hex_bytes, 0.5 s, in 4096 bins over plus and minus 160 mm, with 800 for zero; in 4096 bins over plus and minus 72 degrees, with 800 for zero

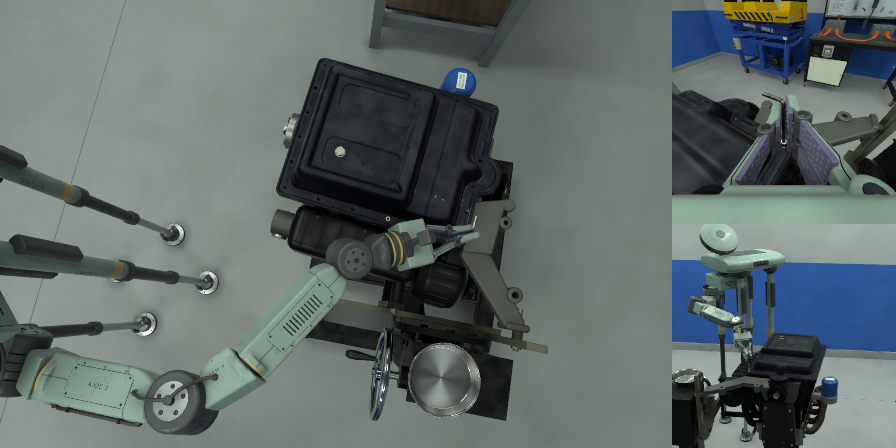R 249 866 129, 93 30 22, 23 0 -97, 4. Camera 1885, 0 99 17, 100 0 0

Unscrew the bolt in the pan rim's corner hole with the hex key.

7FD8128099887FF790FFF
